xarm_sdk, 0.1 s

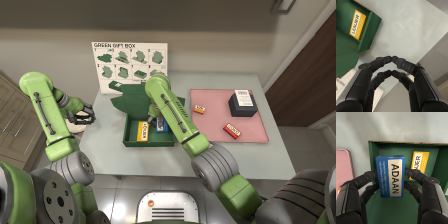R 461 34 119, 0 -1 -100, -7 100 -1, 50, tips 18 -35 146, 18 32 146, -18 32 146, -18 -34 147. L 456 364 159, 8 -22 -97, -49 84 -23, 0, tips 19 6 146, 18 -7 146, -18 -7 145, -18 6 146. Base. Head 0 57. Camera 103 2 770, 54 0 -84, 0 -100 0
right.set_servo_cartesian([460.9, 33.9, 119.5, -179.5, -0.3, -175.8])
right.set_gripper_position(340)
right.move_thumb(18.5, -34.9, 145.9)
right.move_index(18.4, 31.5, 146.1)
right.move_middle(-18.4, 31.9, 146.1)
right.move_ring(-18.4, -34.4, 146.6)
left.set_servo_cartesian([456.2, 364.5, 159.0, -166.9, -2.3, -150.3])
left.set_gripper_position(0)
left.move_thumb(18.8, 5.5, 146.1)
left.move_index(18.4, -7.3, 146.1)
left.move_middle(-18.4, -6.7, 145.5)
left.move_ring(-18.4, 6.4, 145.6)
base.move(0.0, 0.0, 0.0)
head.move(0.1, 57.3)

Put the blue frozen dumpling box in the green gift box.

right.set_servo_cartesian([462.0, 52.3, 89.7, -179.9, 0.2, -179.4])
right.set_gripper_position(241)
right.move_thumb(18.5, -22.9, 143.8)
right.move_index(18.4, 9.2, 139.9)
right.move_middle(-18.4, 9.2, 139.9)
right.move_ring(-18.4, -9.1, 139.8)
left.set_servo_cartesian([456.2, 364.5, 158.9, -166.9, -2.3, -150.3])
left.move_thumb(18.8, 3.1, 145.1)
left.move_index(18.4, -3.5, 144.8)
left.move_middle(-18.4, -3.6, 144.2)
left.move_ring(-18.4, 3.1, 144.2)
base.move(-0.1, 0.1, 0.0)
